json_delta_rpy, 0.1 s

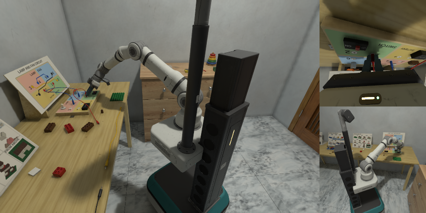R 721 369 46, 10 64 -76, -99 16 0, 10. Base. Camera -447 601 567, 68 -53 -51, -61 -79 0

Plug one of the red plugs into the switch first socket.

{"arm": {"rotation": {"roll": 0.2, "pitch": -0.1, "yaw": -0.1}, "grip": 0.23}}
